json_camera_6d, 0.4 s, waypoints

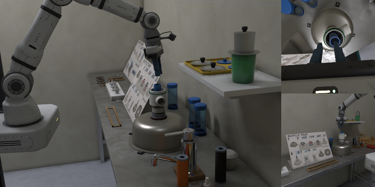R 78 -91 1514, 17 96 24, -28 28 -92, 27. Base. Camera 1450, -5 -96 -28
{"arm": {"position": [0.078, -0.091, 1.514], "rotation": [0.944, -0.093, -0.317, -0.281, 0.280, -0.918], "gripper": 0.027}, "base": [0.000, 0.000, 0.000]}

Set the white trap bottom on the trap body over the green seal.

{"arm": {"position": [0.078, -0.071, 1.429], "rotation": [0.873, -0.252, -0.417, -0.350, 0.273, -0.896], "gripper": 0.080}, "base": [0.000, 0.000, 0.000]}
